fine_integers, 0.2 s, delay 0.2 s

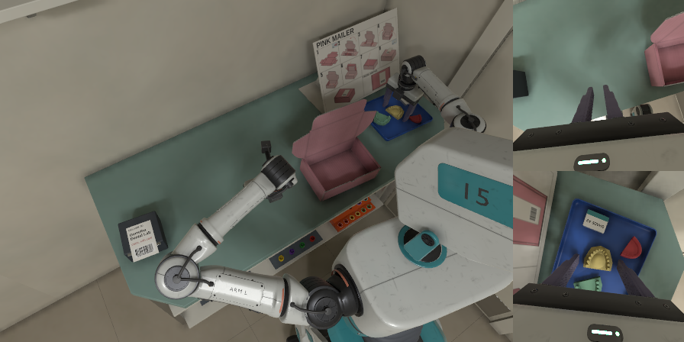R 646 -439 870, 6 -16 -98, -95 -33 0, 93. L 391 242 1025, 31 1 -95, 3 -100 0, 24. Base. Camera -40 421 1902, 50 -18 -85, -34 -94 0
64624,-43936,86981,24682,-17610,2143,9289,39055,24216,102524,-31013,-509,-4908,2418,0,0,0

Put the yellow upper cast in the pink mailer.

64663,-43918,86992,24655,-17645,2152,5062,39056,24190,102500,-31012,-507,-4907,2418,-16,-1,1
